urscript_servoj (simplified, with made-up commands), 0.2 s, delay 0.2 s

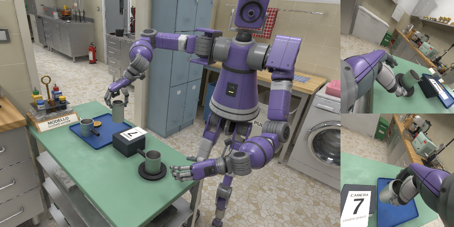R joints 107 84 -108 117 -134 70 -95, 424 -422 1023, 0 0 -100, 76 -65 -1, 51, tips 15 13 125, 24 79 125, 6 79 125, -10 43 55. L joints 34 14 -22 74 86 -48 2, 504 -15 924, -18 -91 -38, -98 19 0, 80, tips 15 1 124, 21 -94 125, 4 -95 125, -12 -95 122. Torso joints 516. Base. Camera 1134 267 1486, -78 -44 -45, -52 85 8
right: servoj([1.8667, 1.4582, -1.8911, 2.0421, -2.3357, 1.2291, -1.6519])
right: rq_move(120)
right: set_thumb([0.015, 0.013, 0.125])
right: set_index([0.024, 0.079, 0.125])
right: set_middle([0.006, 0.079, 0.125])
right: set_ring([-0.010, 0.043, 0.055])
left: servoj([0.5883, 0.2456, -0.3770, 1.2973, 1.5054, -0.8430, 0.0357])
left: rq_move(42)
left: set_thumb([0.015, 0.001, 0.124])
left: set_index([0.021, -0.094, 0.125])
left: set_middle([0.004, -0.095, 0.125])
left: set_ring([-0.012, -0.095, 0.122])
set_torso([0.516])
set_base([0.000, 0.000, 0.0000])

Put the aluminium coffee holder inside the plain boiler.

right: servoj([1.9387, 1.2482, -1.9256, 2.0683, -2.2959, 1.2583, -1.6297])
right: rq_move(158)
right: set_thumb([0.017, 0.036, 0.121])
right: set_index([0.023, 0.066, 0.124])
right: set_middle([0.006, 0.067, 0.123])
left: servoj([0.5895, 0.2472, -0.3775, 1.3024, 1.5035, -0.8428, 0.0403])
left: rq_move(43)
set_base([0.000, 0.000, -0.0001])
